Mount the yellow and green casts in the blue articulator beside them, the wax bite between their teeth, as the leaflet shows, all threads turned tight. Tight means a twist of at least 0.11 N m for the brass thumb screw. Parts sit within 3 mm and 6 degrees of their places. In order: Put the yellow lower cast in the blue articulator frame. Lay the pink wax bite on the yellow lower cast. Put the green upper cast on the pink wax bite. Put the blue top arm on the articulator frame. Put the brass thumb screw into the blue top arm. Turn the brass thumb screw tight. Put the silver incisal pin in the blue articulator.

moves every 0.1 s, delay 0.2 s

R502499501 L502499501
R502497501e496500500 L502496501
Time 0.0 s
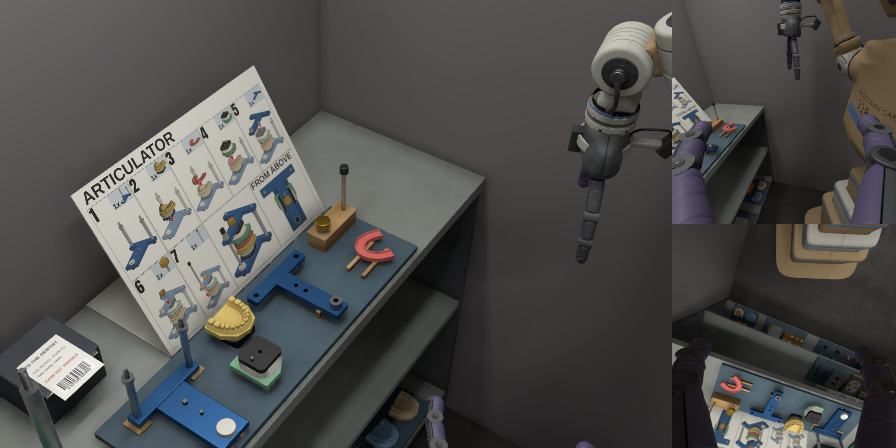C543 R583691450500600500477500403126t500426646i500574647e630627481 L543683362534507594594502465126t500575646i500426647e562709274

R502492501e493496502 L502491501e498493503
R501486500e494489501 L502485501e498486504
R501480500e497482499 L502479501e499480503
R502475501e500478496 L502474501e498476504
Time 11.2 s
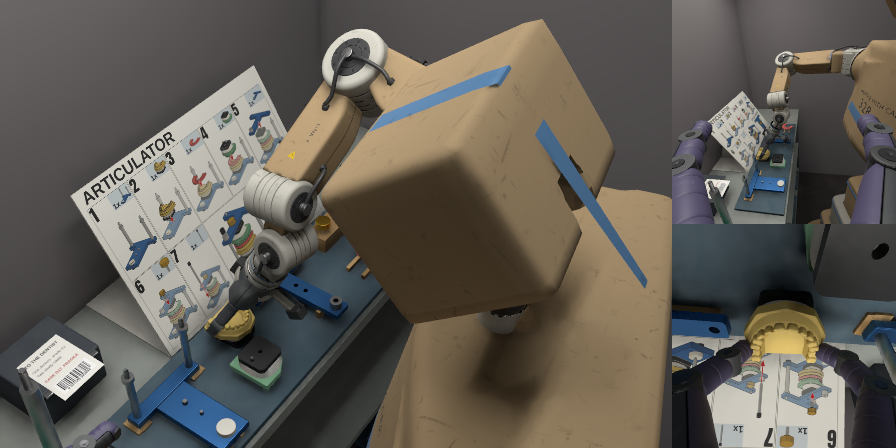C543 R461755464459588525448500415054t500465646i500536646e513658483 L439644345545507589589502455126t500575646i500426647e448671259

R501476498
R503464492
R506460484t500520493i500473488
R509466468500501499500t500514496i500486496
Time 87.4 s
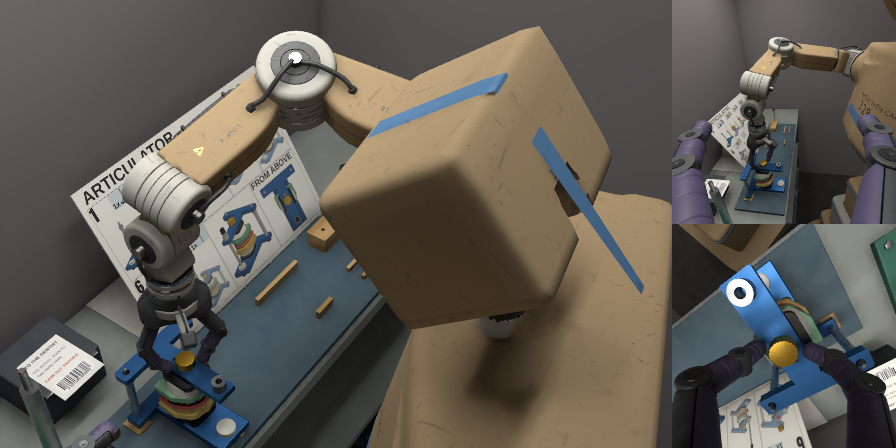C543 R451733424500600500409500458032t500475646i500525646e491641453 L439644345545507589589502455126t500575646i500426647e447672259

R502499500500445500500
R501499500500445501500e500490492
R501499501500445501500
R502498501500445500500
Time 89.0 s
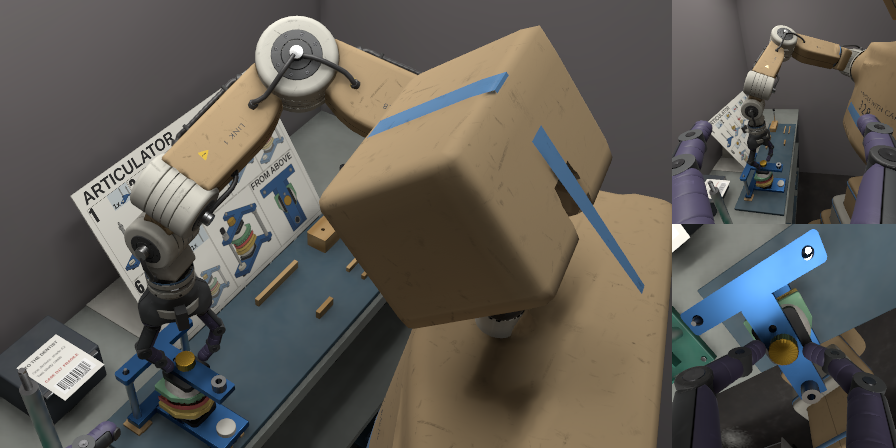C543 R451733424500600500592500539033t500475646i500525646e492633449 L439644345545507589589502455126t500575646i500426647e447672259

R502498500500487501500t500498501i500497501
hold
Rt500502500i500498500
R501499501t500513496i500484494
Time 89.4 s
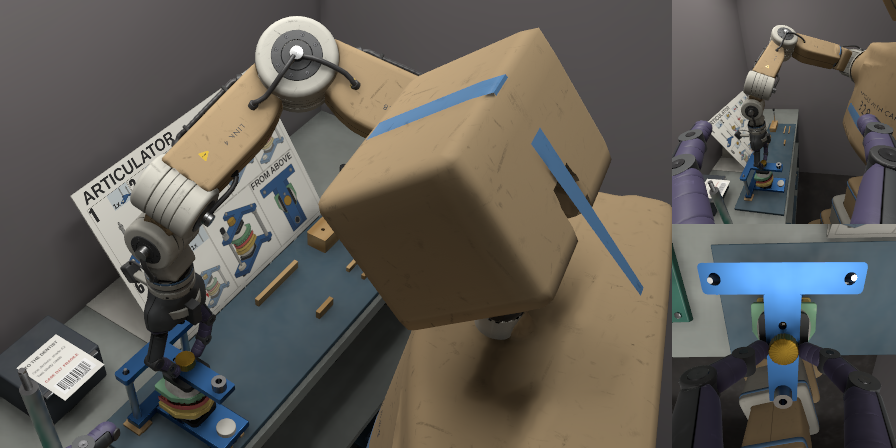C543 R451733424500600500562500579025t500478646i500520647e492633449 L439644345545507589589502455126t500575646i500426647e447672259

Rt500523491i500470485
Rt500527487i500463478
hold
Rt500526487i500462479
R501500501i500463479
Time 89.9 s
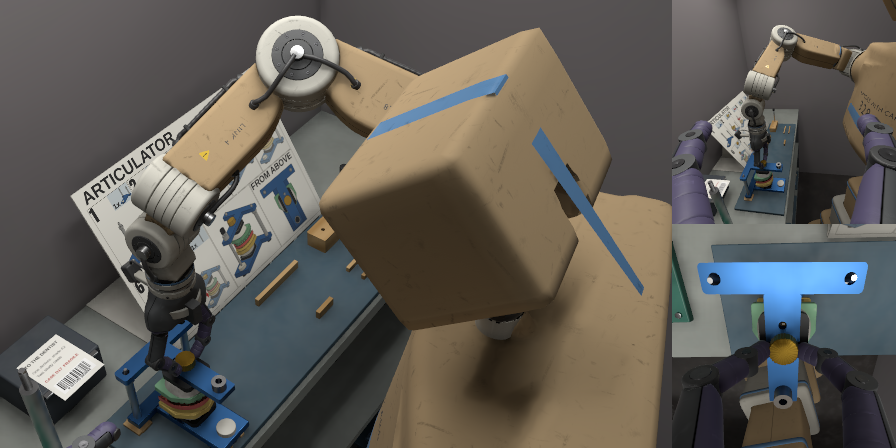C543 R451733424500600500562501578019t500481645i500518646e492633449 L439644345545507589589502455126t500575646i500426647e447672259

R501501500500504500500
R502501500500523500500
R502501500500543500500
R502501500500554499500
R502501500499558499500
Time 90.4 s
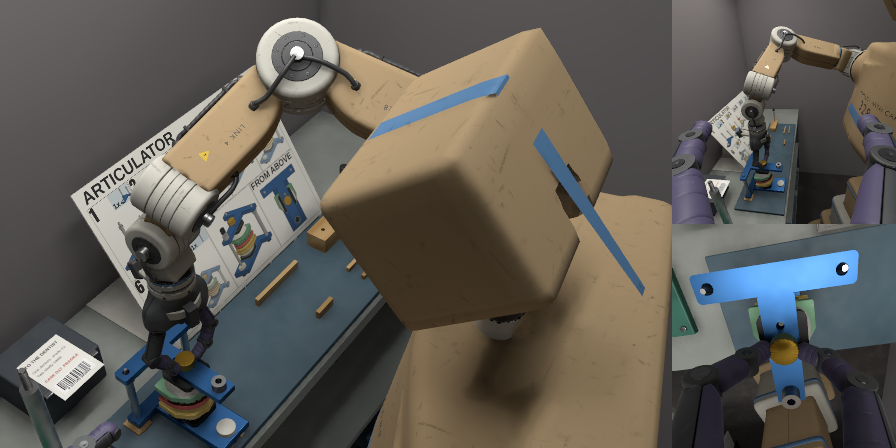C543 R451733424499600500577501563019t500482645i500518646e492634450 L439644345545507589589502455126t500575646i500426647e447672259

R502501499499558500500
R502501499500557500500
R502501499500558499500
R502501499500557499500
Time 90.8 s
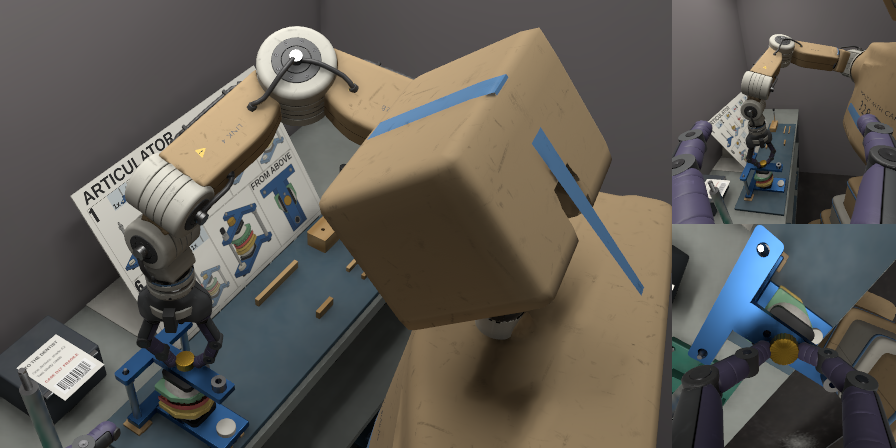C543 R451733424499600499599501486019t500482645i500518646e492639453 L439644345545507589589502455126t500575646i500426647e447672259

R502501500500557499500e498505498
R503501500499558500500
R503501499499557500500e499501498
R503501500499557499500
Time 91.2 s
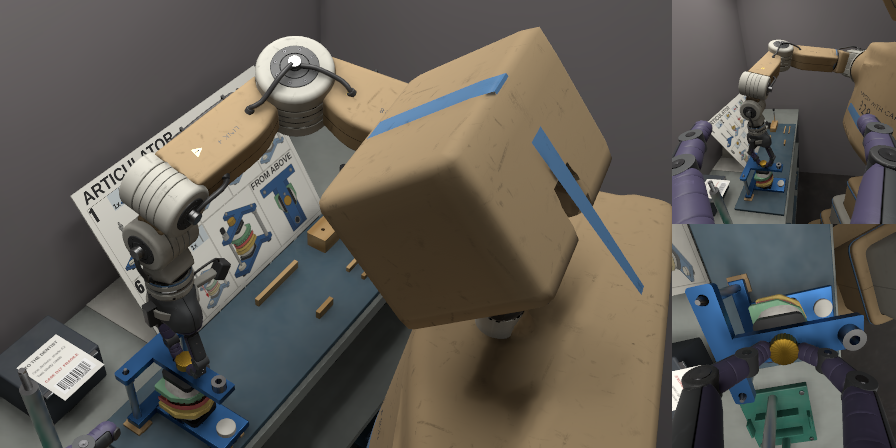C543 R450733424500600500557500418019t500482645i500518646e491643453 L439644345545507589589502455126t500575646i500426647e447672259

R502500500500557499500e498500495
R502501500500556499500e499498497
R503501499500547500500
R503500499499537500500e499504499
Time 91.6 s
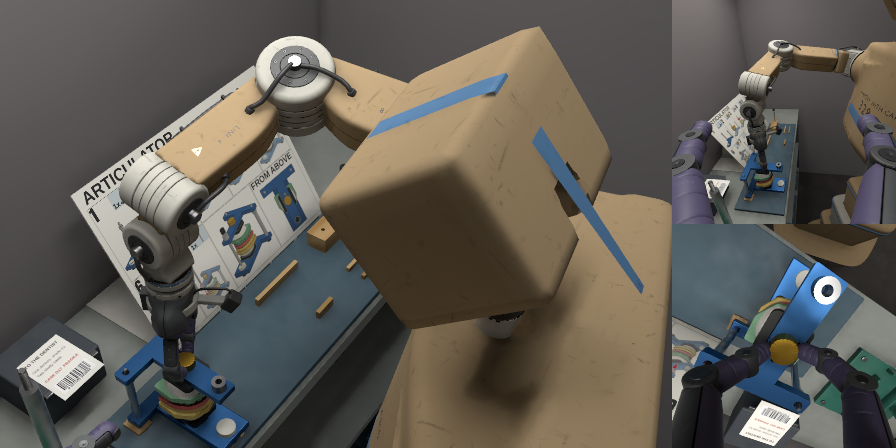C543 R450733424500600500478500402019t500482645i500518646e491643454 L439645345545507589589502455126t500575646i500426647e447672259

R502500499499533500500
R502500500499531500500e499499497
R502501500499532500500
R502501500500530500500
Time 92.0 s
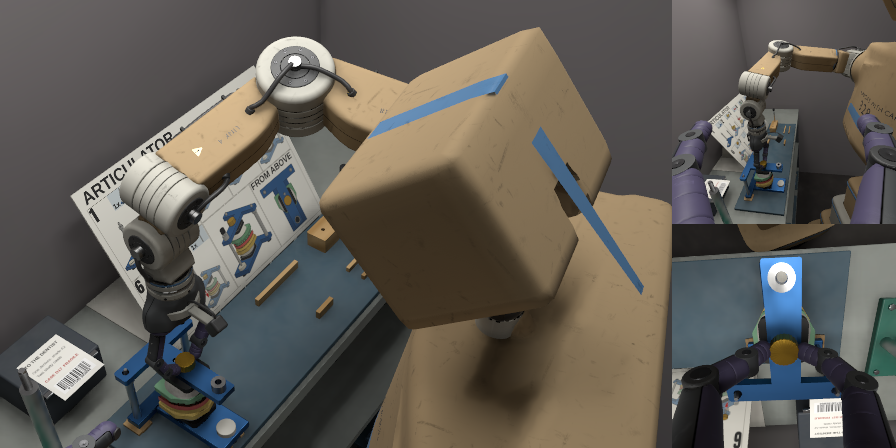C543 R450733424500600500431500428019t500482645i500518646e491643454 L439644345545507589589502455126t500575646i500426647e447672259

R502500500500519500500
R502500500500507500500
hold
hold
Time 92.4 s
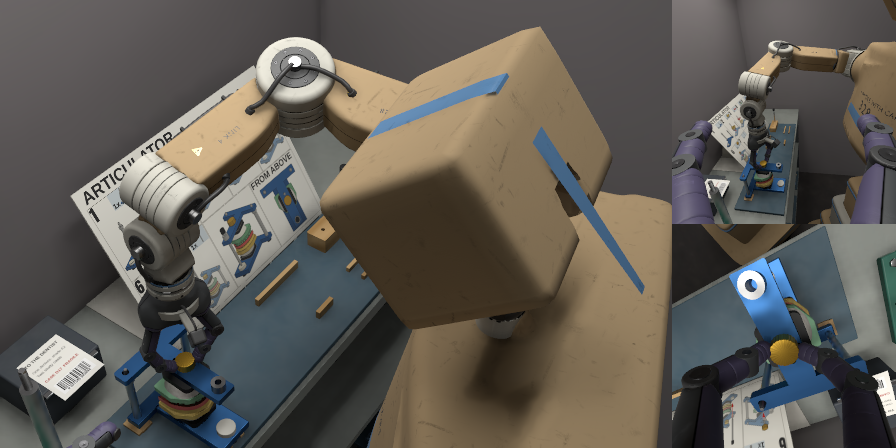C543 R451733424500600500411500454019t500482645i500518646e491644454 L439645345545507589589502455126t500575646i500426647e447672259

Rt500513495i500479492
Rt500499500i500499500
R502499500t500498500i500502500
R502499500t500496500i500504500
Rt500497500i500504500
hold
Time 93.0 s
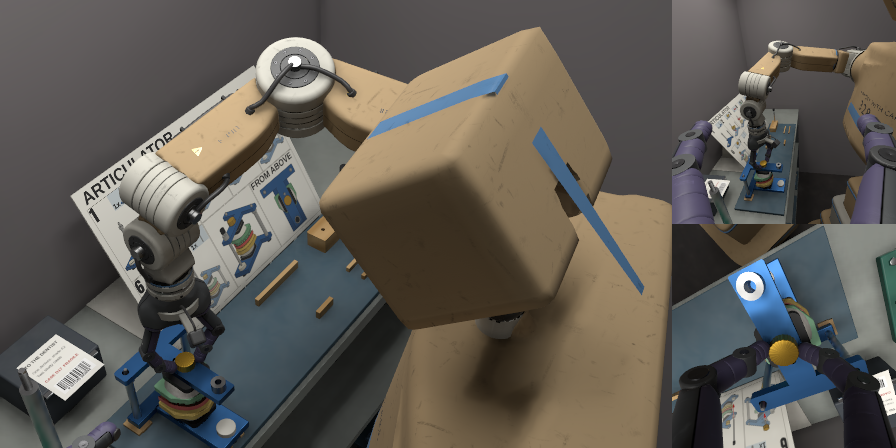C543 R451733424500600500411500455023t500480645i500519646e491644454 L439644345545507589589502455126t500575646i500426647e447672259

Rt500498500i500503500
hold
R502496500i500501500
R502486501t500500501e502486498
R503475504t500500501e505476499
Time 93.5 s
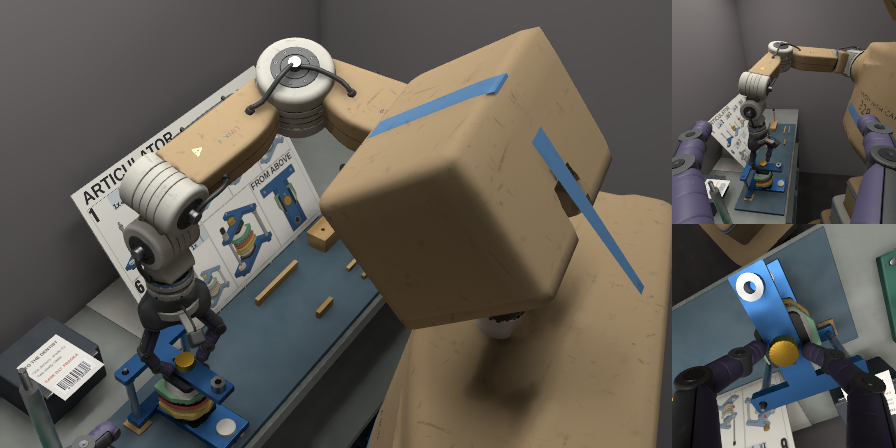C543 R451733424500600500411500455032t500476645i500524646e491644454 L439644345545507589589502455126t500575646i500426647e447672259

R510468515501499501500e512473510
R517467529503498502500e520471521
R525479543504497503500e527476532
R531492552505497504500e531486538
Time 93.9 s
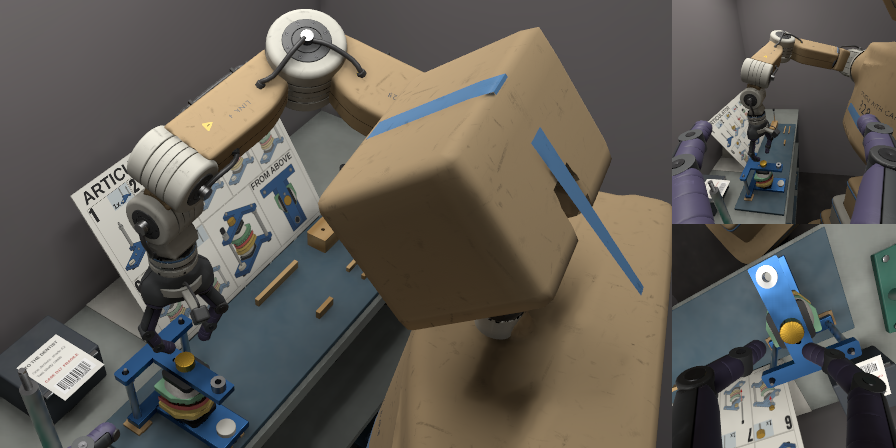C543 R453723428498600501411499454032t500476646i500524646e494636456 L439645344545507589589502455126t500575646i500426647e447672259

R534498557505496504500e535494541
R533499556506496504500e537498538
R533499556506496504500e540501536
R533499555506496504500e543504533
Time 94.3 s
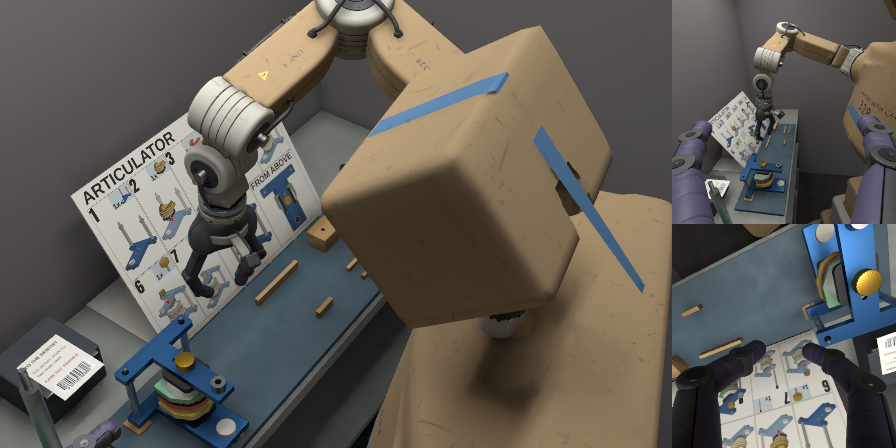C543 R465720449492599508414497449032t500476646i500524646e508628471 L439644345545507589589502455126t500575646i500426647e447672259

R533500556507496504500e546507531
R533500557507496504500t500501499e549510528
R533499556507497504500t500501500i500499501
R533499555507497503500
